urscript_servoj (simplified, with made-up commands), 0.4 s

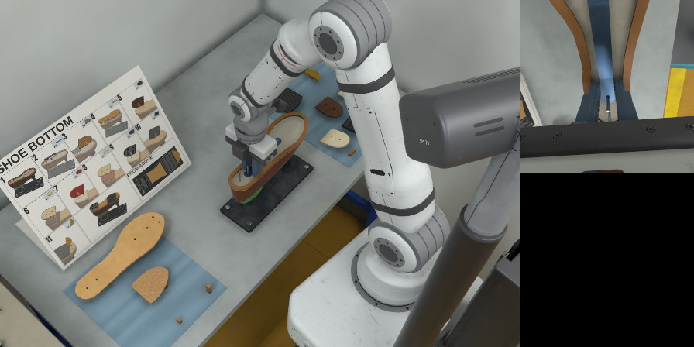R joints -4 23 128 0 28 86, 459 24 160, 0 0 -100, -99 -14 0, 19. Torso joints 531. Base. Camera -173 576 1272, 44 -40 -80, -67 -74 1
servoj([-0.0625, 0.4083, 2.2419, -0.0066, 0.4963, 1.5036])
rq_move(212)
set_torso([0.531])
set_base([0.000, 0.000, 0.0000])

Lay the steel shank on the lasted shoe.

servoj([-0.0665, 0.3373, 2.2256, -0.0070, 0.5864, 1.5081])
rq_move(211)
set_base([0.000, 0.000, 0.0001])
